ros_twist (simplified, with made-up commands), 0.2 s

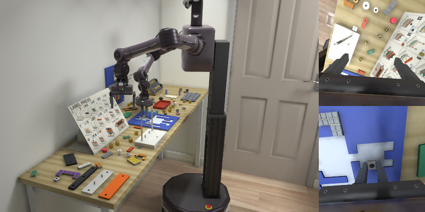R 389 -5 33, 0 0 -100, 94 -33 0, 19. L 474 375 231, 0 0 -100, 100 0 0, 110. Base. Camera 224 1854 766, 3 -94 -34, -100 -3 1

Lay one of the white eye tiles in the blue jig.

right_twist: {linear: {x: -0.002, y: -0.005, z: 0.000}, angular: {x: 0.00, y: 0.00, z: 0.00}}
right_gripper: {position: 0.011}
left_twist: {linear: {x: 0.000, y: 0.000, z: 0.000}, angular: {x: 0.00, y: 0.00, z: 0.00}}
left_gripper: {position: 0.110}
cmd_vel: {linear: {x: 0.000, y: 0.000}, angular: {z: 0.00}}
